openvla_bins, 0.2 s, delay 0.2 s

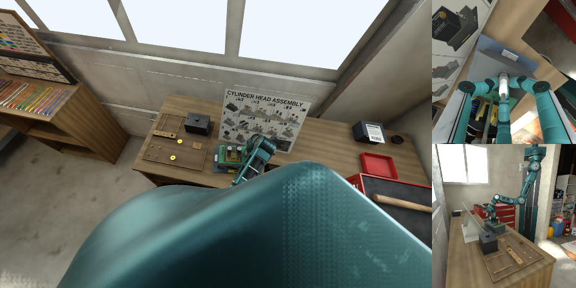R 185 60 840, -2 48 88, -11 87 -48, 8, tips 0 -17 152, 15 9 150, -2 1 149. Base. Head -39 61. Camera 1710, 0 -48 -88

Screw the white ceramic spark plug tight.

122 128 129 128 125 129 0 128 128 128 128 128 128 128 128 128 128 128 128 128 128
